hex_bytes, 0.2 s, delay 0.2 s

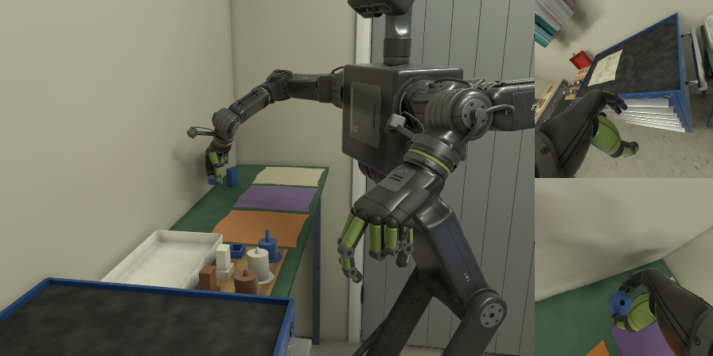R -180 430 1514, 0 100 0, -39 0 92, 41, tips 15 18 124, 24 74 125, 7 74 125, -10 42 56, -22 42 51. L 141 295 593, -1 100 0, 91 1 42, 64, tips 15 -7 125, 24 -86 125, 6 -86 125, -10 -40 66, -22 -39 60. Base. Camera 532, -1 28 96, 100 2 0

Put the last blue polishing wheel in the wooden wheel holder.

88B6387818027EB65DBA68008008008008008008008008008008008008008008007FC7FF80280080080054B800800800800800800800800800800800800800800800800800800
